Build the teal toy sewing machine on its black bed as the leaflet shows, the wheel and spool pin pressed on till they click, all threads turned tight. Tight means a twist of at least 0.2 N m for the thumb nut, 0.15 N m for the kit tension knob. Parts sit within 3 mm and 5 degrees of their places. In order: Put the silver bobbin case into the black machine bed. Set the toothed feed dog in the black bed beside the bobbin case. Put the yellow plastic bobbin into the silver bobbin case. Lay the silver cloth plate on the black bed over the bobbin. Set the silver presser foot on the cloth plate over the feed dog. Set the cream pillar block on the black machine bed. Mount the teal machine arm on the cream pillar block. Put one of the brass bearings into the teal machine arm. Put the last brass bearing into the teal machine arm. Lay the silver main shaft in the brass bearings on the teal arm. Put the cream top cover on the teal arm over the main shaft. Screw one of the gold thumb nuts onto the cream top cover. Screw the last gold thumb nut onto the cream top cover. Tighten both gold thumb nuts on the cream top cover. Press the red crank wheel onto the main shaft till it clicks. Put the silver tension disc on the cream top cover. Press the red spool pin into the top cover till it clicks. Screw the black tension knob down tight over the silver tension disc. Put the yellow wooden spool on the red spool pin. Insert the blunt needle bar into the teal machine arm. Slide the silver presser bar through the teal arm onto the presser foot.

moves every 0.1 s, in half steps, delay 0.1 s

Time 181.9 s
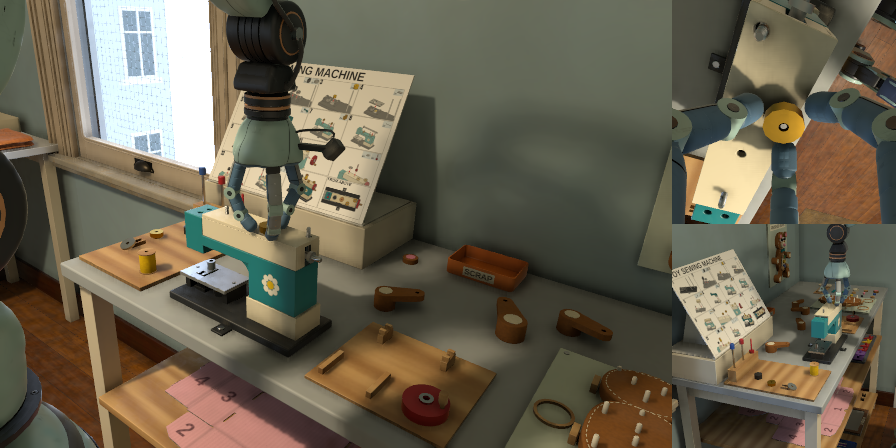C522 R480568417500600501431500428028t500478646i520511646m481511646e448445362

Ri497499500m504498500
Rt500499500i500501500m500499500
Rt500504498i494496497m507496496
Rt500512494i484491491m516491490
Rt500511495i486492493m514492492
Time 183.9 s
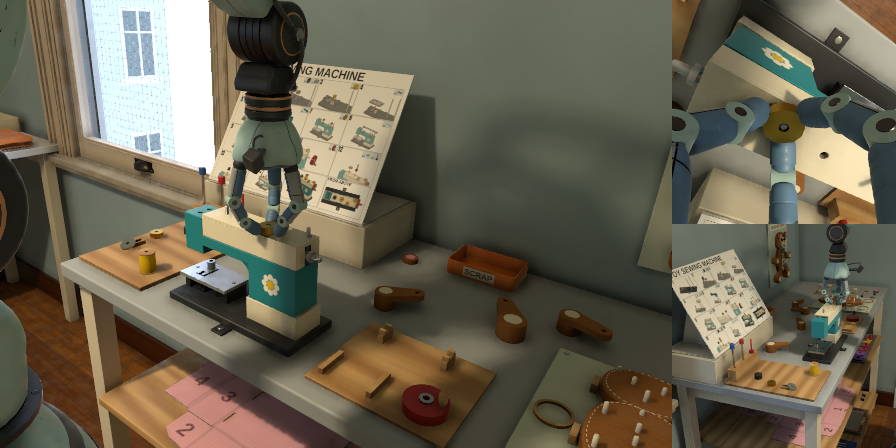C522 R480568417500600501431499572020t500481645i515509645m485508645e448445362

R500498500501610502500
R500498500501610502500
R499498498500610503500
R497498500500610503500
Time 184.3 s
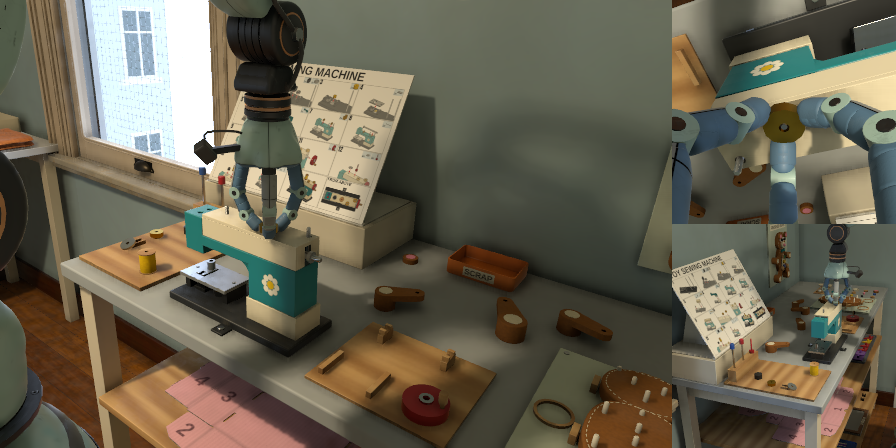C522 R480568417500600501507499600020t500482645i515509645m485508645e448445362

R498498501500612500500
R498498501500608500500
R498498501501608502500
R500498500501612502500
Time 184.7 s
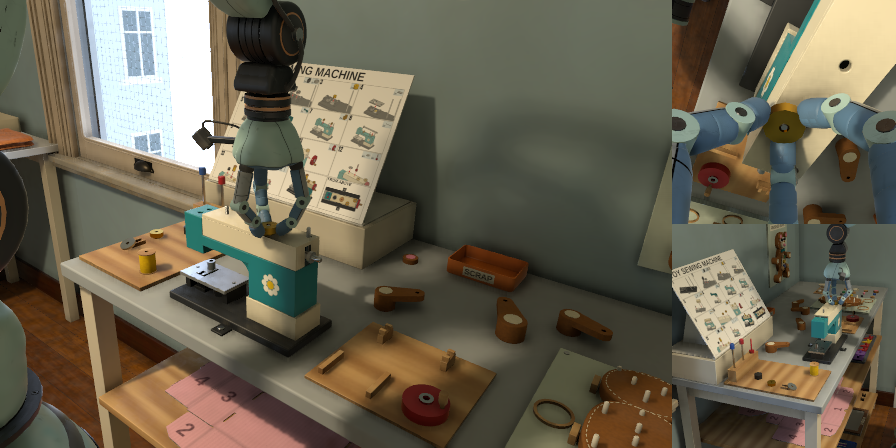C522 R480568417500600500578500563020t500482645i515509645m485508645e448445362

R498498501500612500500
R498498501500610500500
R500498500501612502500
R500498500501610502500
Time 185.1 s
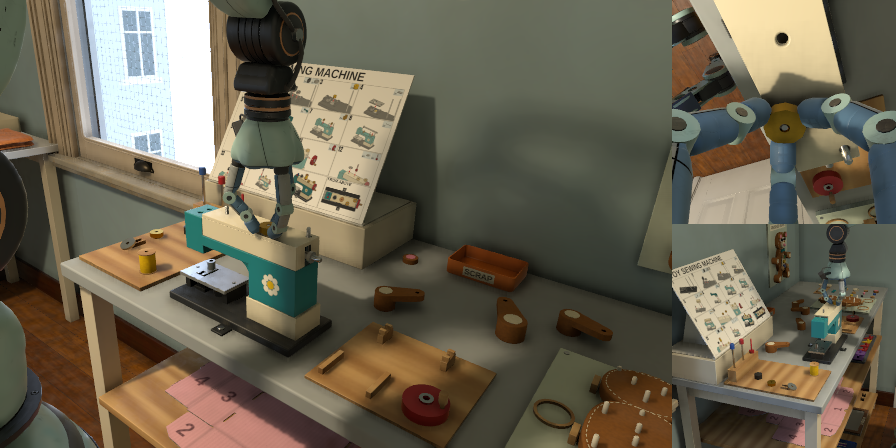C522 R480568417500600500599500485020t500482645i515510645m485508645e448445362

R498498501500610500500
R498498501500610500500i478487485m523489485
R500498500500610500500
R500496500500610500500
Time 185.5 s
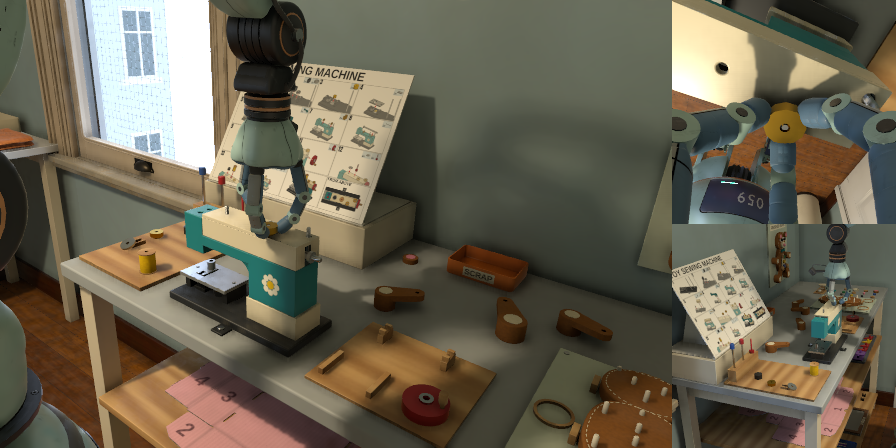C522 R479568417500600501547501412020t500482645i516509645m485508645e448445362

R500498500501612502500
R500498500501610502500
R500496500500584500500
R500498500500544500500
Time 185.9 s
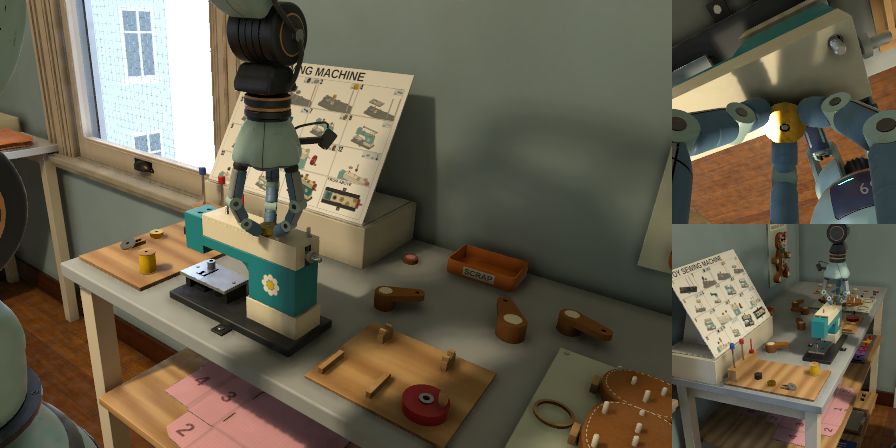C522 R479568417499600501479501402020t500482645i516509645m485509645e448445362

Rt500515493i480489488m519489488
Rt500511495i484492491m515492492
hold
hold
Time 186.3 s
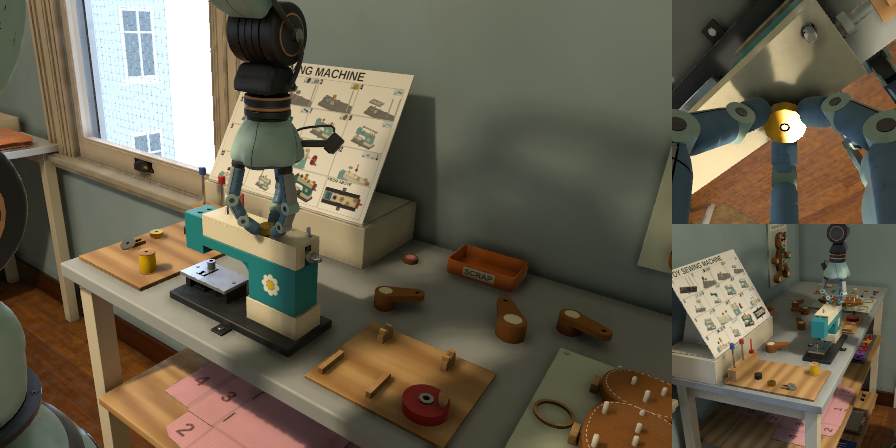C522 R479568417500600501469501405020t500481645i516509645m485509646e448445362

hold
R500496500
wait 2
R500496500500498500500t500509496i487494494m512494494
R500496500500490500500t500503499i496498498m504498498
R500494500499452498500t500499500i501500500m499500500
R500492500499412498500t500497500i503501500m498502500
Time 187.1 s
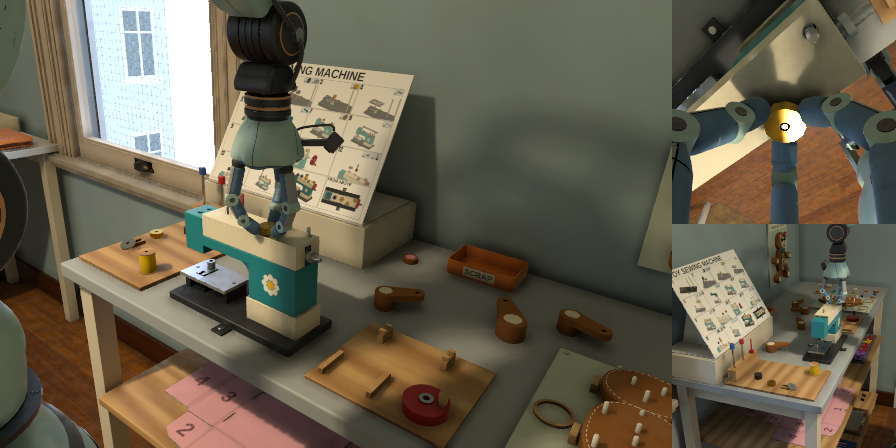C522 R479568417500600501476501403022t500481646i516510646m484509646e447445362

R500492500500392500500t500496500i504501500m498503500
R502494499500392500500
R502496499500390500500m497502500
R499500498500388500500t500498500i501501500m497501500
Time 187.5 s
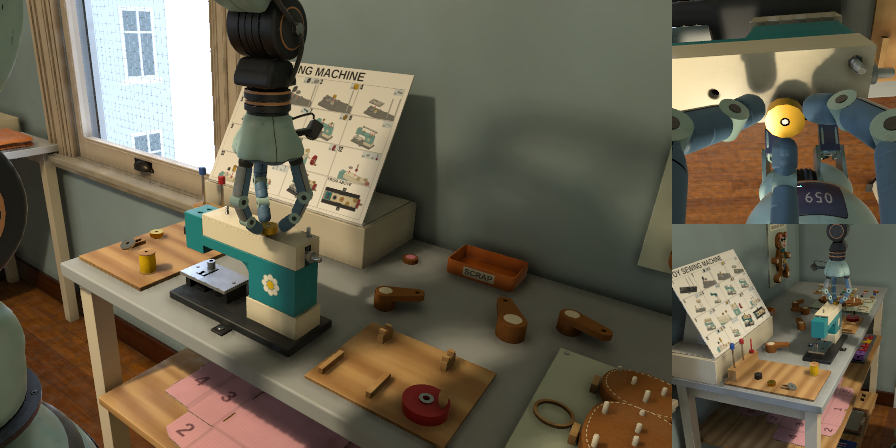C522 R480566417500600501561501421030t500477646i520511646m481512646e447444361

R499500498500388500500i502501500m497501500
R500500500500390497500t500498501i502501501
R500500500500390497500
R500500500500390500500
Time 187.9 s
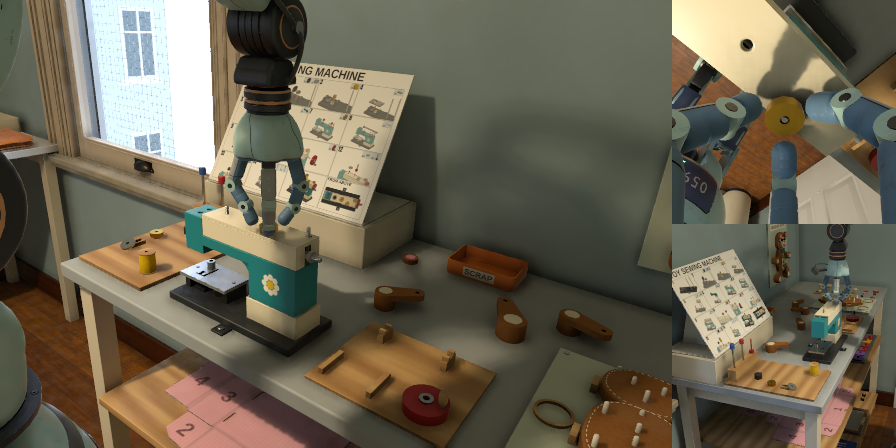C522 R480566417500600501598500481034t500475646i522512646m479513646e447444361

R500500500500388500500
R500500500499388498500
R500500500499390498500
R500500500500390500500
